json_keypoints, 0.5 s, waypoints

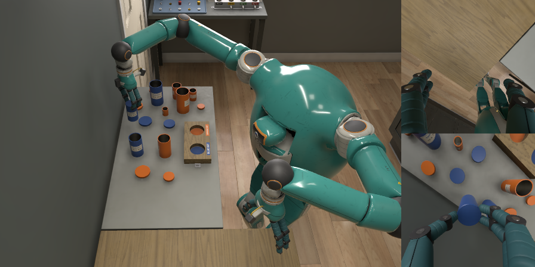R 445 -477 190, -1 0 -100, -10 99 0, 35, tips 0 -26 145, 12 27 146, -12 26 146. L 420 254 229, 0 0 -100, 0 -100 0, 126, tips 0 75 145, 12 -74 147, -12 -74 147. Base. Camera 877 561 1119, -42 -56 -71, -81 59 1
{"right": {"points": [446.4, -476.5, 310.0, 448.3, -504.6, 190.1, 442.6, -449.5, 189.9], "thumb": [0.0, -25.8, 145.0], "index": [11.5, 26.9, 146.3], "middle": [-11.5, 26.4, 146.4]}, "left": {"points": [419.5, 254.2, 348.7, 419.5, 181.4, 228.5, 419.5, 327.5, 228.8], "thumb": [0.0, 75.1, 145.4], "index": [11.5, -74.1, 146.5], "middle": [-11.5, -74.1, 146.5]}, "base": [0.0, 0.0, 0.000]}

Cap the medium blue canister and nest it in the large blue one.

{"right": {"points": [496.2, -390.8, 311.5, 497.4, -411.0, 191.6, 493.2, -370.9, 191.5], "thumb": [0.0, -11.6, 140.9], "index": [11.5, 15.9, 143.4], "middle": [-11.5, 15.4, 143.4]}, "left": {"points": [419.7, 254.5, 348.1, 419.7, 181.6, 228.1, 419.6, 327.7, 228.2]}}
